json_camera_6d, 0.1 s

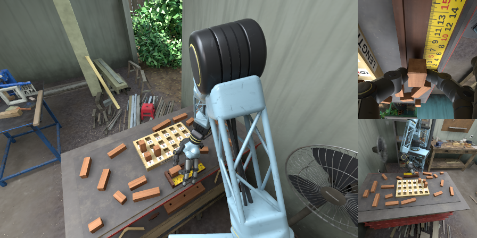R -1 255 840, -42 83 36, 53 55 -65, 25, tips 0 -26 174, 30 99 175, 0 22 177, -30 96 176. Base. Camera 822, 0 -76 -65
{"arm": {"position": [-0.001, 0.255, 0.840], "rotation": [0.734, 0.084, 0.674, 0.532, 0.546, -0.647], "gripper": 0.025, "thumb": [0.000, -0.026, 0.174], "index": [0.030, 0.099, 0.175], "middle": [0.000, 0.022, 0.177], "ring": [-0.030, 0.096, 0.176]}, "base": [0.000, 0.000, 0.000]}

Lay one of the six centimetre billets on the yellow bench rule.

{"arm": {"position": [-0.001, 0.269, 0.851], "rotation": [0.733, 0.083, 0.675, 0.534, 0.545, -0.646], "gripper": 0.010, "thumb": [0.000, 0.002, 0.162], "index": [0.030, 0.100, 0.174], "middle": [0.000, -0.021, 0.154], "ring": [-0.030, 0.095, 0.176]}, "base": [0.000, 0.000, -0.001]}
